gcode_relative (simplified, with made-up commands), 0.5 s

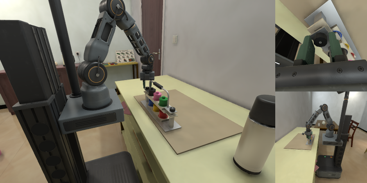R 402 129 889, -1 -3 -100, 91 -42 0, 32. Base. Camera 90 -632 1181, 28 89 -37, 95 -31 -4

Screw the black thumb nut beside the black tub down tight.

G91 G1 X1.0 Y0.3 Z-0.2 A-0.4 B0.1 C54.8 S21.8
